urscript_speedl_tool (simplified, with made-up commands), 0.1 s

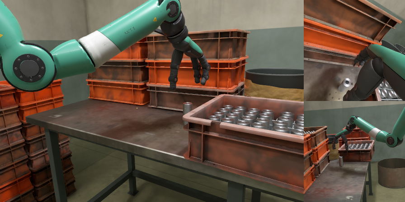R 119 125 761, -4 99 12, 81 -4 58, 108, tips 22 -5 153, 30 121 155, 6 125 154. Camera 289, -1 24 97, 100 4 0

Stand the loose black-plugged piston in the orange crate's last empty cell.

speedl(in_tool([0.000, -0.035, 0.004, -0.42, 0.00, 0.53]), a=5)
rq_move(68)
set_thumb([0.000, 0.000, 0.000])
set_index([0.000, 0.000, 0.000])
set_middle([0.000, -0.034, 0.000])
